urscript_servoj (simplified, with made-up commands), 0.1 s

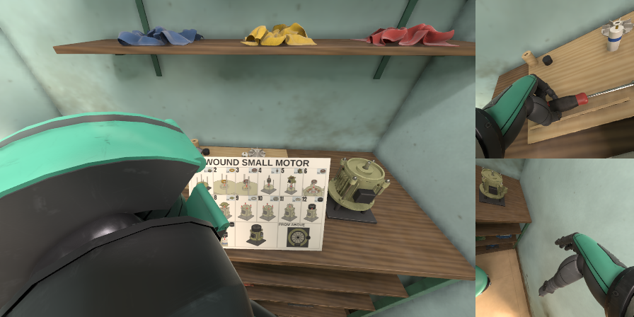R joints 112 105 -57 126 -72 100 -161, 259 -376 481, 0 0 -100, 99 14 0, 96, tips 15 -12 123, 21 106 124, 4 106 125, -13 107 122, -28 104 102. L joints 99 134 -127 107 45 -30 64, 195 634 45, 18 -12 -98, -51 -86 1, 15, tips 9 -25 125, 15 -65 126, 7 -45 63, -11 -43 56, -22 -42 51. Torso joints 410. Base. Head 57 39. Camera 50 72 581, 42 65 -63, 84 -55 -1
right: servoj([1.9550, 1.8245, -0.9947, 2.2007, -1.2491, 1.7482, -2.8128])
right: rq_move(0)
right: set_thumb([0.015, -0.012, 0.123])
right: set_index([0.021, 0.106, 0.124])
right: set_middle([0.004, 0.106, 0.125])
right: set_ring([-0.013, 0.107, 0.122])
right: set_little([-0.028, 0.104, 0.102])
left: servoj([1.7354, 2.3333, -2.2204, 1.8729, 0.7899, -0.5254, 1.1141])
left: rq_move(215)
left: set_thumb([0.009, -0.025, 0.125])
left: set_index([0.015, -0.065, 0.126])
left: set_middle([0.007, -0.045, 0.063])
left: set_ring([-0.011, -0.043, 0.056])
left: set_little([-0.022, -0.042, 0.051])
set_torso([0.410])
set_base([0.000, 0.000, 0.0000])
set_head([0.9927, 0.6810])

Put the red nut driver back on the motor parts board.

left: servoj([1.7526, 2.3288, -2.2469, 1.8553, 0.7690, -0.5143, 1.1239])
left: rq_move(255)
left: set_thumb([0.012, -0.040, 0.121])
left: set_index([0.017, -0.052, 0.123])
left: set_middle([0.007, -0.045, 0.062])
left: set_ring([-0.011, -0.043, 0.055])
left: set_little([-0.021, -0.041, 0.051])
set_head([0.9915, 0.6810])
